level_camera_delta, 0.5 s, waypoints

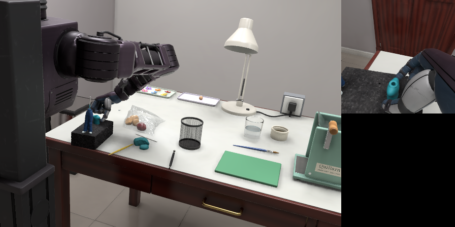R -229 513 1237, -25 81 -53, -90 0 43, 24, tips 12 14 105, 12 64 106, 5 36 61, -8 34 55, -18 33 49. Camera 585, 3 36 93, 100 -8 0

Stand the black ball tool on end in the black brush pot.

R516443487500499500499t500500500i500500500m500500501r500500501l500500501
